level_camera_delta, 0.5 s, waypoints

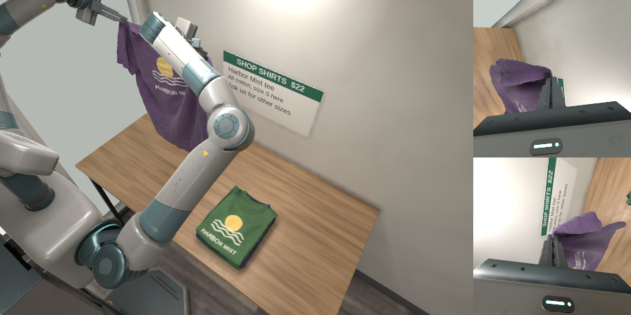R -99 532 887, 37 65 67, -37 76 -53, 3. L -434 532 1119, 50 64 59, 36 -77 53, 3. Base. Camera 1319, 3 78 63, 100 -4 0

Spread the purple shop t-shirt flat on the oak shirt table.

R466532449500500499502 L466531450500500500502 B500500500
